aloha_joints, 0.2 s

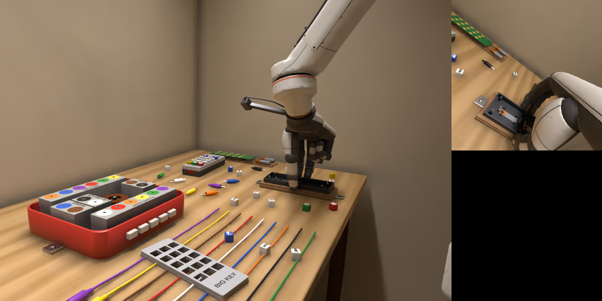R joints -20 33 107 -80 51 107, 666 73 35, 6 -8 -100, 66 -74 9, 53, tips 22 28 177, 33 103 178, 9 103 178, -15 61 79, -31 59 72. Torso joints 493. Base. Camera -55 529 281, 92 -32 -21, -33 -94 3
[-0.348, 0.583, 1.875, -1.388, 0.882, 1.868, 0.39, 0.022, 0.028, 0.177, 0.033, 0.103, 0.178, 0.009, 0.103, 0.178, -0.015, 0.061, 0.079, -0.031, 0.059, 0.072, 0.493, 0.000, 0.000, 0.000]

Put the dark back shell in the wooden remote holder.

[-0.325, 0.579, 1.861, -1.310, 0.847, 1.798, 0.28, 0.023, 0.040, 0.175, 0.033, 0.097, 0.177, 0.009, 0.096, 0.176, -0.015, 0.061, 0.079, -0.030, 0.059, 0.073, 0.493, 0.000, 0.000, 0.000]
